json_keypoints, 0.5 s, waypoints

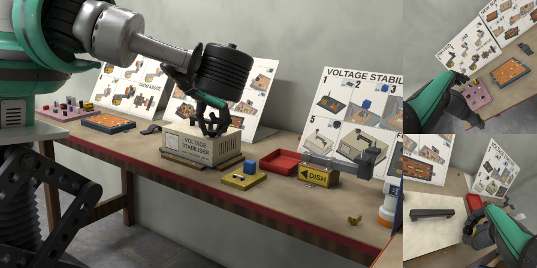R 462 -234 831, 1 0 -100, 78 -62 1, 21, tips 15 29 125, 24 64 126, 6 66 125, -10 40 66, -21 39 60. L 389 452 981, 0 0 -100, -100 0 0, 96, tips 15 12 123, 21 -106 124, 4 -106 125, -13 -107 122, -28 -104 102. Base. Camera -419 -915 1192, 73 60 -32, 64 -77 1
{"right": {"points": [460.4, -234.1, 950.5, 445.5, -220.9, 830.4, 477.7, -246.6, 830.7], "thumb": [15.0, 28.6, 124.5], "index": [24.0, 64.0, 125.7], "middle": [6.2, 65.6, 125.2], "ring": [-9.7, 40.4, 66.4], "little": [-21.0, 38.8, 59.7]}, "left": {"points": [389.1, 452.2, 1101.3, 331.0, 452.1, 981.3, 447.0, 452.0, 981.2], "thumb": [15.0, 12.0, 123.1], "index": [21.1, -105.7, 124.2], "middle": [4.0, -106.2, 125.3], "ring": [-12.6, -106.9, 121.5], "little": [-28.1, -104.4, 102.2]}, "base": [0.0, 0.0, 0.000]}

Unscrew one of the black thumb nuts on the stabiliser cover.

{"right": {"points": [461.6, -234.6, 949.2, 450.1, -235.9, 829.2, 473.5, -232.5, 829.2], "thumb": [16.2, 43.6, 119.9], "index": [22.9, 56.7, 123.7], "middle": [6.2, 60.3, 122.9], "ring": [-9.7, 40.4, 63.4], "little": [-20.5, 39.3, 57.2]}}
